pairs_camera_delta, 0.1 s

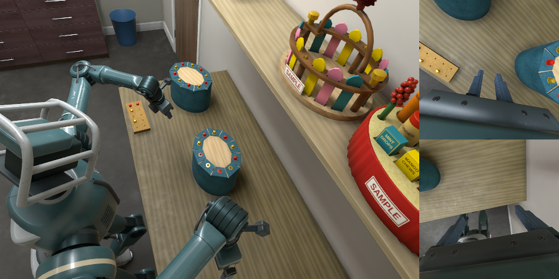R 16 267 641, -7 61 79, 33 76 -56, 110. L -187 -113 1170, 17 40 90, 70 59 -39, 26. Base. Camera 1080, 7 -61 -79

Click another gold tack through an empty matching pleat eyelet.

R: position x=+0 y=+0 z=+0 | L: position x=-46 y=-17 z=+24 rotation rx=+0.5 ry=-2.5 rz=-2.5 | base forward=+0 left=+0 turn_left=+0.0
